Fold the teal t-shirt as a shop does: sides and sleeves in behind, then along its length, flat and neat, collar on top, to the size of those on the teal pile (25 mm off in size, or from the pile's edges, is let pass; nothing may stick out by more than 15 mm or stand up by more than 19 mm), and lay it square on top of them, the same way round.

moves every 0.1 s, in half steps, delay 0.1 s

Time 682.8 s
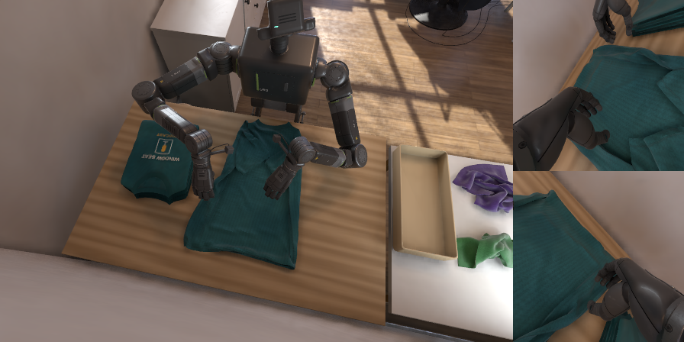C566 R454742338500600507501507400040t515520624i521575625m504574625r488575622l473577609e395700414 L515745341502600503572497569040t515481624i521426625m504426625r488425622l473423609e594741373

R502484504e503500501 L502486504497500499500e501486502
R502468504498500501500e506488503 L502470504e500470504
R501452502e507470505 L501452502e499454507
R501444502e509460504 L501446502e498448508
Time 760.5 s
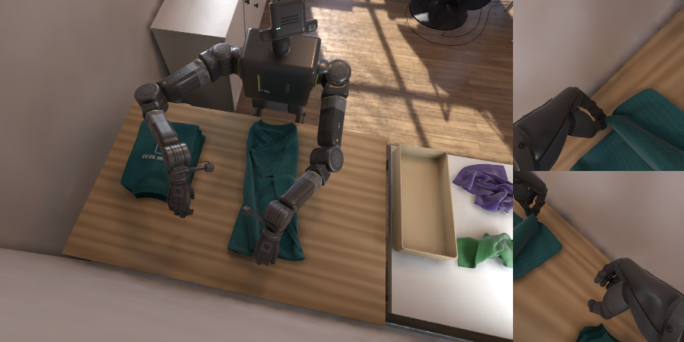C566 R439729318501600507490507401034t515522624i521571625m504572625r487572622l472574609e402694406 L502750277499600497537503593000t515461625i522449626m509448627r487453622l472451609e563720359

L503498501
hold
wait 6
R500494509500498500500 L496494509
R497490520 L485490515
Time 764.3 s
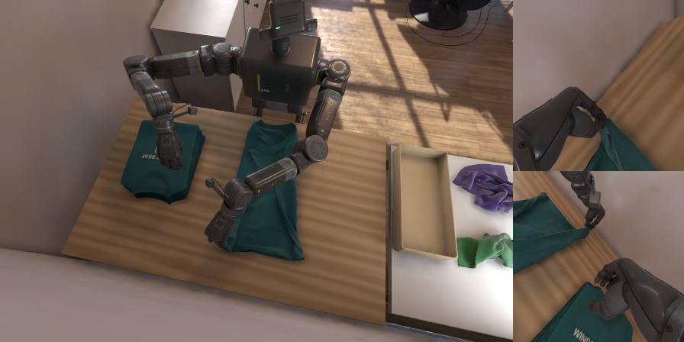C566 R428716359500600507511507401034t515522624i521571625m504572625r487572622l472574609e385692440 L460737293488599491556514582000t515461625i522449626m509448627r487453622l472451609e546706361

R486486541500496500500 L455514513497508506500e466492513
R490486537500496500500 L458518511497508506500e465494514
R492488532500496500500 L464518510497506506500e469496514
R495492525 L472516508498504505500e473498514
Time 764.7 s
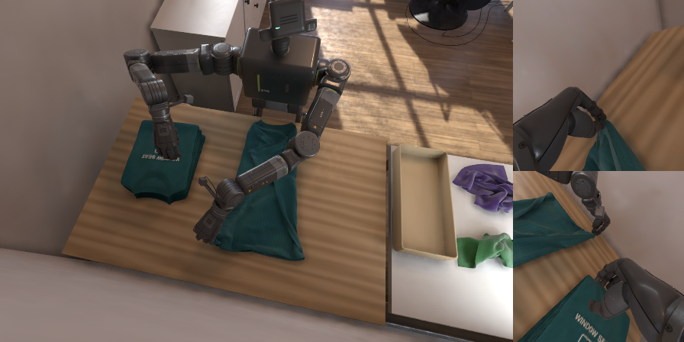C566 R425713367499600507514507401034t515522624i521571625m504572625r487572622l472574609e383692449 L450741295482598490560519578000t515461625i522449626m509448627r487453622l472451609e539704363

R499494514 L485510506e481500512
R501496506 Le490500507
L504496503498500501500
hold
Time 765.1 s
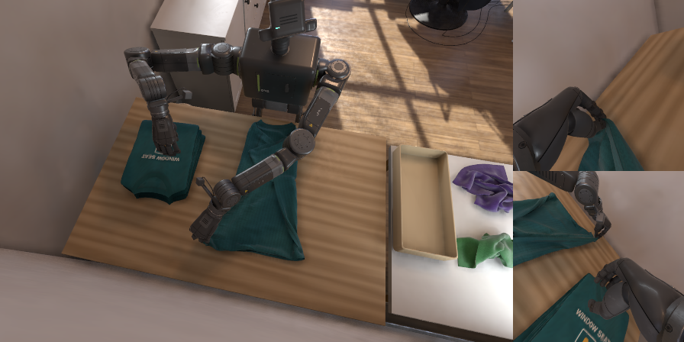C566 R424713370499600507515507401034t515522624i521571625m504572625r487572622l472574609e383692452 L446743296481598489561520577000t515461625i522450626m509448627r487453622l472451609e535703365

hold
hold
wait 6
R507500496 L513488500502498499500
R512504489 L525480496501496497500e517480489
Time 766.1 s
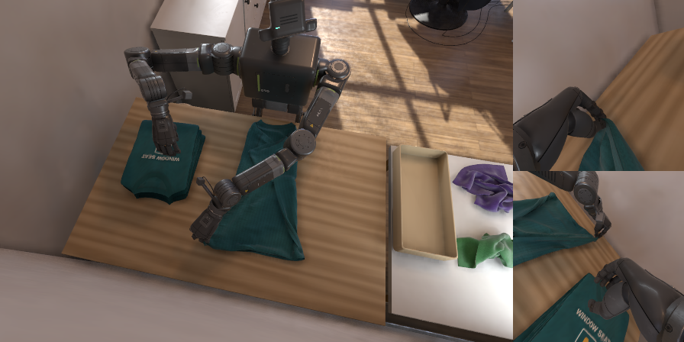C566 R424713370499600507515507401034t515522624i521571625m504572625r487572622l472574609e383692452 L446743296480597489561521577000t515461625i522450626m509448627r487453622l472451609e536704365

R516506483 L536476495501496497500e527476483
R519506481500502500500 L542476494503494496500
R520506478 L544478493503494496500
R519508476500502500500 L545482492503494494500
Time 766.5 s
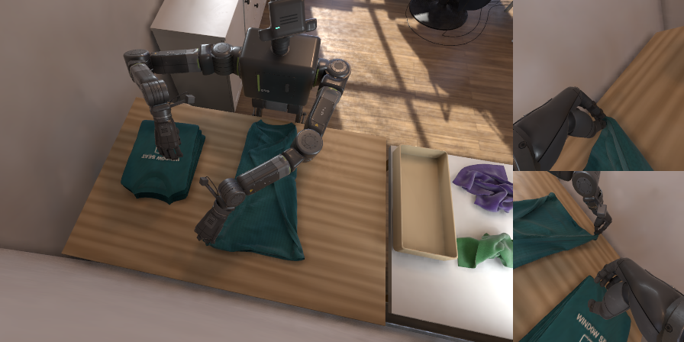C566 R427715365499600507514507401034t515522624i521571625m504572625r487572622l472574609e383692446 L454738294483598490558518580000t515461625i522449626m509448627r487453622l472451609e544699361

R520510474500502500500 L548484493503492494500
R522510473500502500500 L552488491503490494500
R521510471500504500500 L557498488503490494500
R520510469498506501500 L557506488503490494500
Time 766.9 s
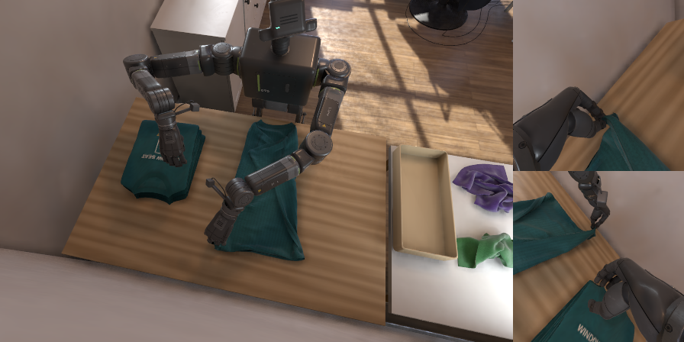C566 R430717360500600507513507401034t515522624i521571625m504572625r487572622l472574609e384693441 L463736292488599491554514583000t515461625i522449626m509448627r487453622l472451609e549698359

R521510466498506501500 L560518489503488494500
R520508465500506500500 L560524489503488494500
R518508466500508500500 L557528488502488492500
R518508466500508500500 L553530488502488492500
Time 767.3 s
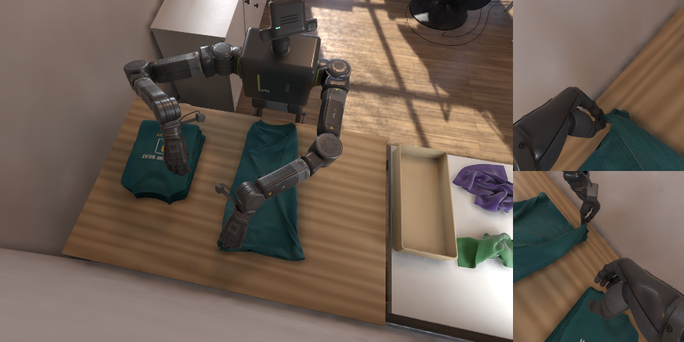C566 R434720352500600507509507401034t515522624i521571625m504572625r487572622l472574609e387693433 L476740289493599492547510587000t515461625i522449626m509448627r487453622l472451609e557699357

R516508467498506501500 L547534491504490495500
R514508467498506501500e514496467 L545534490505492497500
R514506467500506500500e514494470 L539534493505494497500
R512504471500506500500 L535534493505494497500
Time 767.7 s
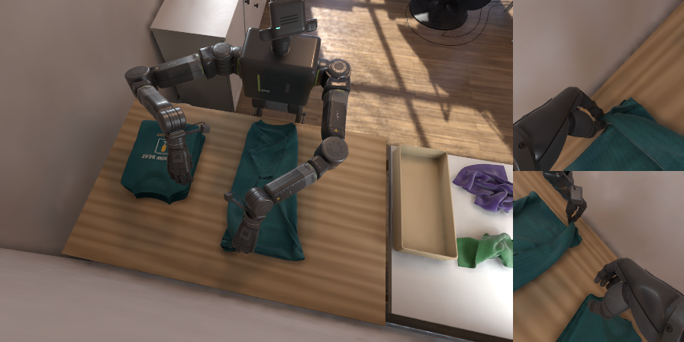C566 R437722345500600507503507400034t515522624i521571625m504572625r487572622l472574609e390693426 L486747286498600495541505591000t515461625i522449626m509448627r487453622l472451609e563703356

R511504474498504501500 L528534494505496497500
R510504477498504501500 L527532495504496498500
R508502477500504500500 L523530497502496499500
R509502482500504500500 L519526497502496499500
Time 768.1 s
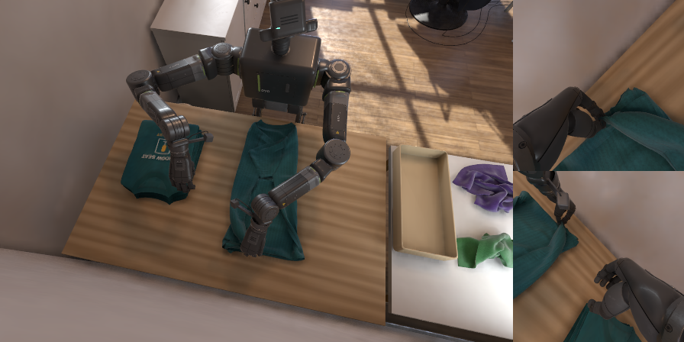C566 R439724338500600507499507400034t515522624i521571625m504572625r487572622l472574609e393693419 L493756284500600499538501593000t515461625i522449626m509448627r487453622l472451609e566707356

R506500490 L511514499
R504498498
hold
hold
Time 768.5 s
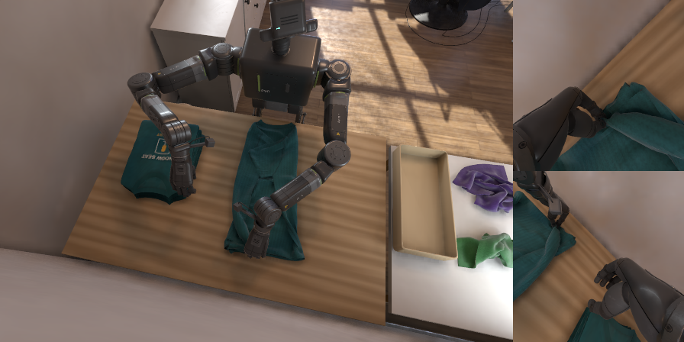C566 R440724336500600507498507400034t515522624i521571625m504572625r487572622l472574609e394693418 L494759284500600500536500593000t515461625i522449626m509448627r487453622l472451609e566708356

hold
L504500498
L506502494
L507504492
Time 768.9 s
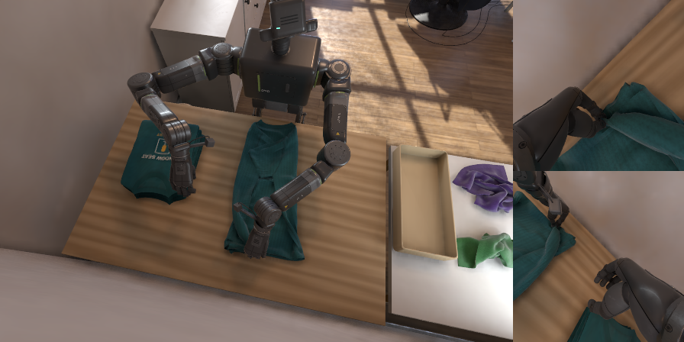C566 R440724336500600507498507400034t515522624i521571625m504572625r487572622l472574609e394693418 L494759283500600499536500593000t515461625i522449626m509448627r487453622l472451609e566708356

L506504490
L507504487
L507504487503500501500
L507506487
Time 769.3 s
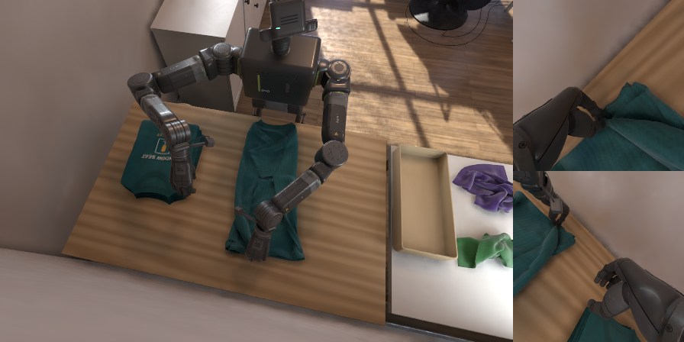C566 R440724336500600507498507400034t515522624i521571625m504572625r487572622l472574609e394693418 L496761281500600500536500593000t515461625i522449626m509448627r487453622l472451609e564709356

L507506487504500498500
L508504489
L505500493502500499500
L505500497
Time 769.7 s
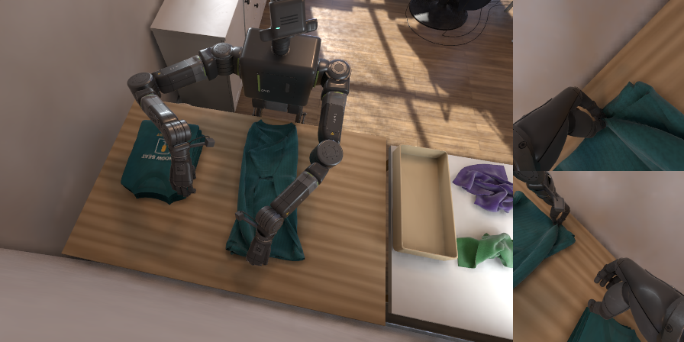C566 R440724336500600507498507400034t515522624i521571625m504572625r487572622l472574609e394693418 L496762278501600502536497593000t515461625i522449626m509448627r487453622l472451609e559709357

hold
L503498501500500500500
hold
hold
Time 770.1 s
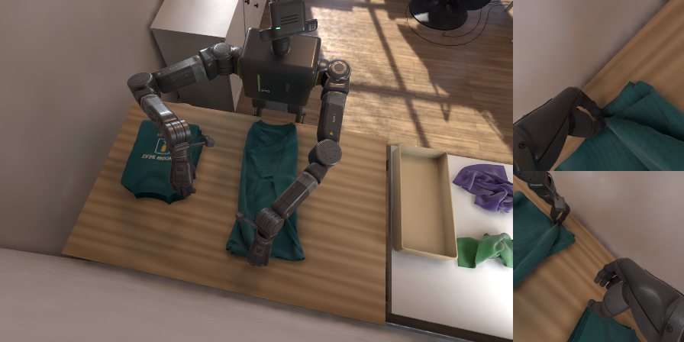C566 R440724336500600507498507400034t515522624i521571625m504572625r487572622l472574609e394693418 L497762278501600503536497593000t515461625i522449626m509448627r487453622l472451609e558709357

hold
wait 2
L502496508
L503494514
L505494518
